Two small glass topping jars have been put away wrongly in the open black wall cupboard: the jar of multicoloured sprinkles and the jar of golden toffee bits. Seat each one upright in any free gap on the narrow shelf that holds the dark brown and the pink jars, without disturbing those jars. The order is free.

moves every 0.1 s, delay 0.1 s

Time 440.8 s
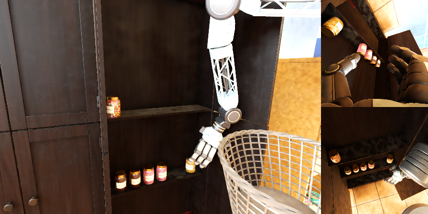C513 R550612462454588513487508401082t500446676i530551678m500552678r470552678e555444418

R490483496500479501500
R490483496500480501500
R490482497501480500500
R489481496501480500500
R488480496501480501500
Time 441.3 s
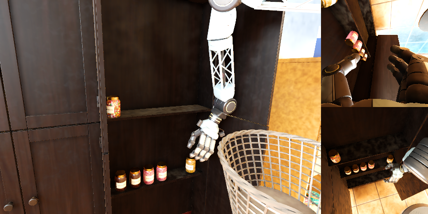C513 R545604460452588499520509402082t500446676i530551678m500552678r470552678e556438419

R489480496500480501500
R488480495500480501500
R486477495500480501500
R485475494501480501500
R483472493501481500500
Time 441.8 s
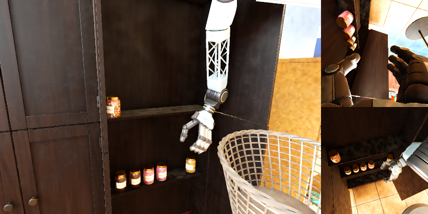C513 R538592457454587481556511418082t500446676i530551678m500552678r470552678e557430416

R478464490500488500500
R474456488499495500500
R471451486
R471451486
R471451486
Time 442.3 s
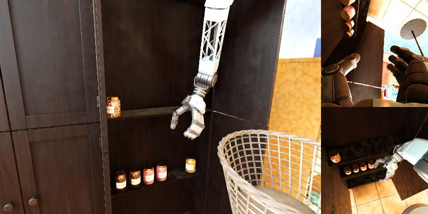C513 R524570451457587476564511424082t500446676i530551678m500552678r470552678e558413403

R471451486
R470451487
R469452488
R465455492
R461458497
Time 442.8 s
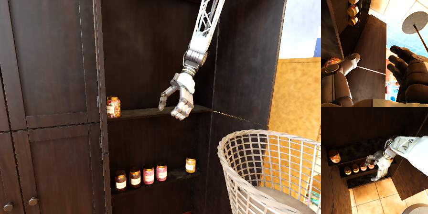C513 R508545445457587476564511424082t500446676i530551678m500552678r470552678e563398390

R456463504
R453469510
R451477517e489515498
R449483521
R449488525
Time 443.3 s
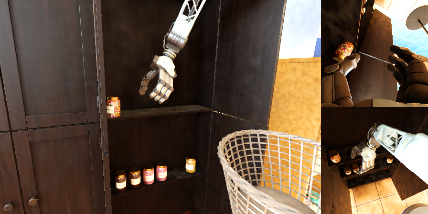C513 R484530451457587475565510424082t500446676i530551678m500552678r470552678e559402387

R451490527
R455493526501500501500
R459494523
R465495519
R472495517
